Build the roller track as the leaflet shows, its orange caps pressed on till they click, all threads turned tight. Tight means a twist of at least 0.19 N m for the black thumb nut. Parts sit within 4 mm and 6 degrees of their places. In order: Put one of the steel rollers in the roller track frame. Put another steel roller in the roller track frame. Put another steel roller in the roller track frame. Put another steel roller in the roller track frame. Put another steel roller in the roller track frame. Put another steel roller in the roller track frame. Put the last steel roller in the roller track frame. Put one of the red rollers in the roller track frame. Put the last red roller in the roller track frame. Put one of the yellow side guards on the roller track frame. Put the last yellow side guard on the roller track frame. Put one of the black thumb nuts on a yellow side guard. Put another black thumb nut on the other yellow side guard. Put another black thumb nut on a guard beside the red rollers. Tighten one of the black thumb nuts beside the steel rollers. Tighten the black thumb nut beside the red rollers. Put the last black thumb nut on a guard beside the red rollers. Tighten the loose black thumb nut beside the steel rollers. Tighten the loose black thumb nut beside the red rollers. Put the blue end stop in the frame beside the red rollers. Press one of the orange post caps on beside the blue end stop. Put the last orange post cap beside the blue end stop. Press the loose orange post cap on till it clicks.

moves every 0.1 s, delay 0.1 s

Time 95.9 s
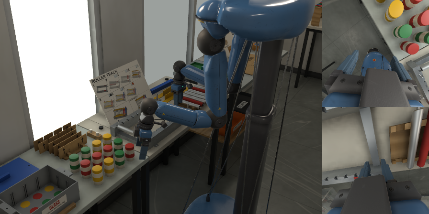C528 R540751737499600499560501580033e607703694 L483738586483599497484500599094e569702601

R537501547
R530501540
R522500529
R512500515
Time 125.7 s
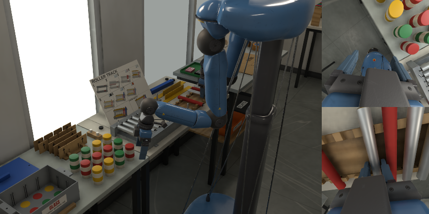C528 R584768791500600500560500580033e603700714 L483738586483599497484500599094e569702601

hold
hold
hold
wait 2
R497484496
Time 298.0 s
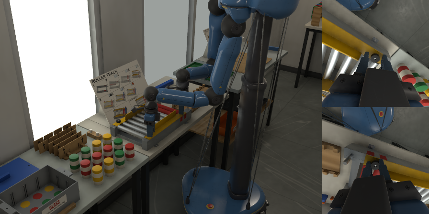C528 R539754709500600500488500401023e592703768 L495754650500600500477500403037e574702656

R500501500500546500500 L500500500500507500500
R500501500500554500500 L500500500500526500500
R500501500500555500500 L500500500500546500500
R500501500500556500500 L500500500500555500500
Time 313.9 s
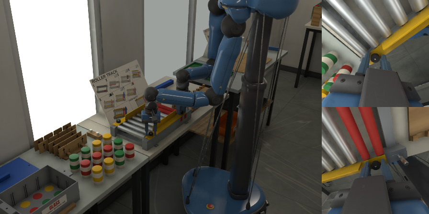C528 R539755709499600500554500584032e592703768 L495755650500600500597500524032e575702656

R500500500500442500500 L500499500500442500500
R500500500500442500500 L500499500500442500500
R501500500500443500500 L500500500500443500500
R501500500500443500500 L500500500500443500500
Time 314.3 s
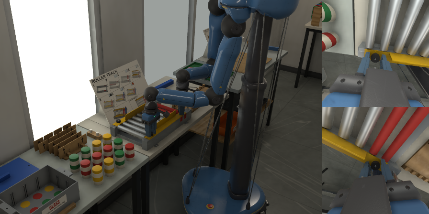C528 R539755709499600500470500595032e592703768 L495754650500600500544500590032e575702656

R500499500500442500500 L500500500500442500500
R500499500500442500500 L500500500500442500500
R500500500500443500500 L500500500500443500500
R500500500500443500500 L500499500500443500500
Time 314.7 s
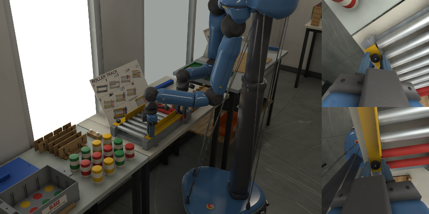C528 R539755709500600500407500538032e592703768 L495755650500600500459500591032e574702656

R500500500500442500500 L501499500500442500500
R500499500500442500500 L501500500500442501500
R500499500500443500500 L500500500500443501500
R500500500500442501500 L500500500501442500500
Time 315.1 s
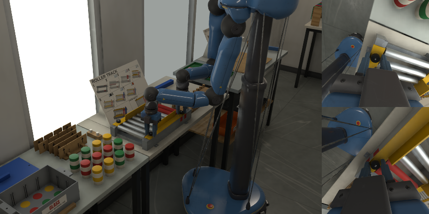C528 R539755709500600500412500452032e592703768 L495754650500600499403500526032e575702656

R500500500500442501500 L500500500501442500500
R500500500500443500500 L500500500500442500500
R500500500500443500500 L500499500500443500500
R500500500500442500500 L500499500500443500500
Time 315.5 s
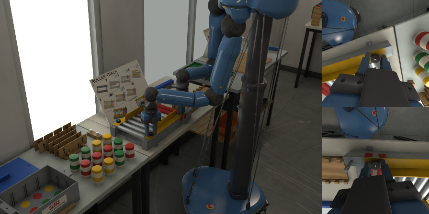C528 R539755709500600500481500402032e592703768 L495754650500600500419500442032e574702656

R500500500500442500500 L500500500500442500500
R500499500500446500481 L500500500500446500481
R500499500500465500500 L500500500500465500500
R500500500500485500500 L500500500500485500500
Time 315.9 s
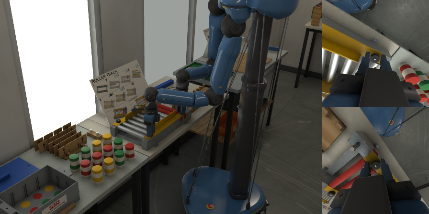C528 R539755709500600500552500414031e592703768 L495754650500600500479500402028e574702656

hold
hold
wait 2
R500500501500525500500 L500500500500524500500
R500500501500549500500 L500500500500549500500
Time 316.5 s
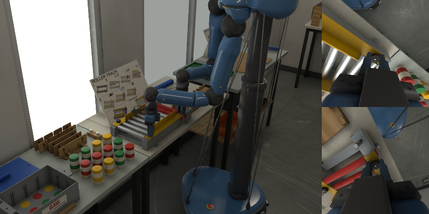C528 R539755708500600500550500414025e592703768 L495754650500600500477500403025e574702656

R500500501500557500500 L500500500500557500500
R500500501500558500500 L500500500500557501500
R500500501500557500500 L500500500500558501500
R500500500500557500500 L500500500499558500500
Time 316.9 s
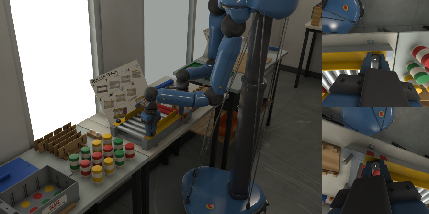C528 R539755709500600500467500406025e592703768 L495755650500600500411500454025e574702656

R500500500500558500500 L500500500499557500500
R500500500500558500500 L500500500500557500500
R500500500500557500500 L500500500500558500500
R500500500500558500500 L500500500500558500500
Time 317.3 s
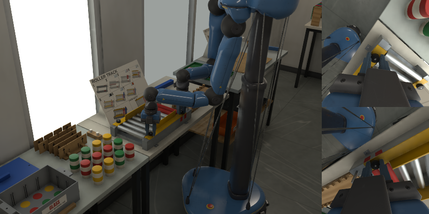C528 R539755709499600500406499465025e592703768 L495755650500600500408500539025e574702656

R500500500500558500500 L500500500500558500500
R500500500500558500500 L500500500500558500500
R499500500500558500500 L501500500500557500500
R499501500500557500500 L501500500500557500500
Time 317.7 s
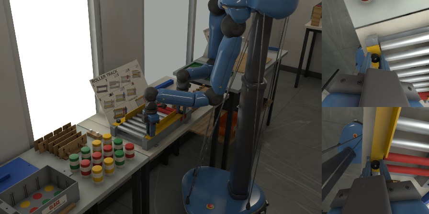C528 R539755709499600500414499550025e592703768 L495755650500600500472500596025e574702656

R499501500500557500500 L501500500500558500500
R499501500500558500500 L501500500500558500500
R499501500500558500500 L501500500500557500500
R499501500500558500500 L501500500500558500500
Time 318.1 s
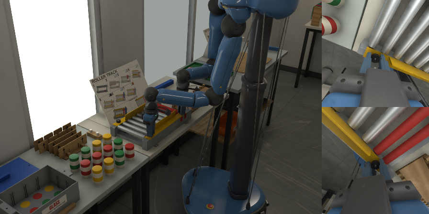C528 R539755709500600500484500599025e592703768 L495755650499600500556500583025e575702656

R499501500499558500500 L501500500500558500500
R499501501500558500500 L500500499499557500500
R499501501500557500500 L500500499499557500500
R499501501500557500500 L500500499499558500500
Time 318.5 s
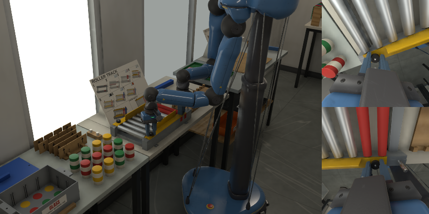C528 R539755708500600500566500576025e592703768 L495755650500600500599500510025e574702656

R499501501500558500500 L500500499499558500500
R499501501500558500500 L500500499499557500500
R499501501500558500500 L500500499500557500500
R499501501500554500510 L500500499500554500510
